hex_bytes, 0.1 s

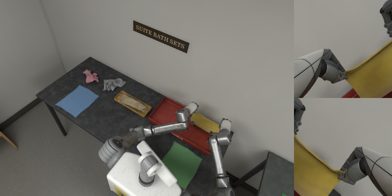R 633 1213 771, 22 86 45, 38 -50 78, 0, tips 17 39 135, 18 57 136, 7 48 68, -11 47 60. L 447 1213 896, 34 86 37, -58 50 -64, 0, tips 18 -46 135, 17 -59 137, 7 -48 68, -11 -47 60. Base. Camera 1433, 4 77 64, 100 -6 0

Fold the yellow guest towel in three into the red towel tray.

8067D3812800800800FFF800800800800800800800800800800800800807830814800800800FFF800800800800800800800800800800800800800800800
